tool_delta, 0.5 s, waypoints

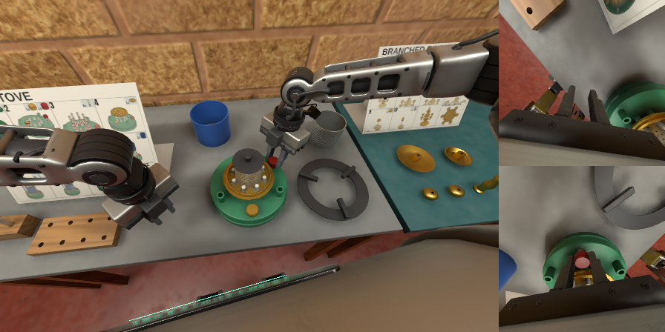R 70 426 316, -12 99 -12, 69 0 -72, 27. L -192 410 153, 0 100 1, 64 0 77, 26. Base. Head -14 55. Camera 521, 0 82 57, 100 0 0

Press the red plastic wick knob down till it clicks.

R502500512500500500491 L500500500 B500500500
